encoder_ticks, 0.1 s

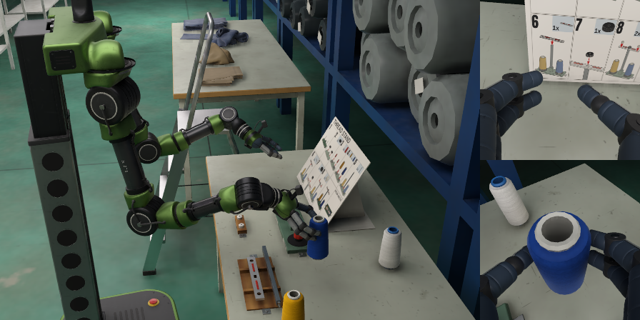R joints 31 4 112 41 -64 73, 609 -470 919, 68 -48 -55, -58 -81 0, 48, tips 0 -32 145, 12 33 147, -12 34 147. L joints 0 12 98 53 -73 57, 695 114 889, 80 -17 -58, -21 -98 0, 36, tips 0 27 146, 12 -26 146, -12 -26 147. Torso joints 555. Base. Camera 38 -1706 1802, 24 87 -44, 96 -28 -2
2398,2096,3323,2513,1315,2879,48,0,-32,145,12,33,147,-12,34,147,2051,2183,3161,2653,1221,2701,36,0,27,146,12,-26,146,-12,-26,147,555,0,0,2048

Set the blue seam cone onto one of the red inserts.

2336,2078,3391,2503,1274,2909,33,0,-17,141,12,20,144,-12,21,144,2051,2183,3162,2653,1221,2701,36,0,27,145,12,-26,146,-12,-26,147,555,0,0,2048
